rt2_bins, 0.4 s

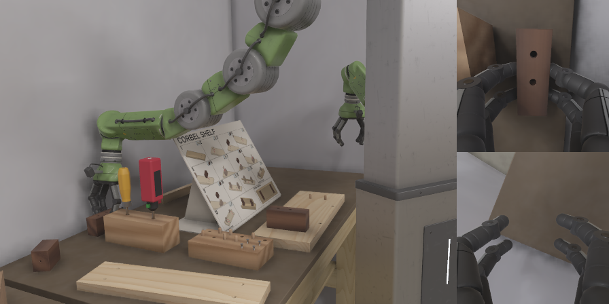R 551 -368 162, 13 -5 -99, 34 94 0, 58, tips 18 -37 147, 18 37 147, -18 37 147, -18 -37 146. L 495 547 43, -14 15 -98, 82 57 -3, 30, tips 18 23 145, 18 -23 145, -18 -23 144, -18 23 145. Base. Camera -721 712 420, 90 -40 -17, -42 -91 -4

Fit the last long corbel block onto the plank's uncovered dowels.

0 128 128 128 128 128 128 139 128 128 128 128 128 128 128 128 128 128 128 128 129 126 146 128 126 128 224 128 128 129 128 128 132 128 128 133 128 128 130 128 128 128
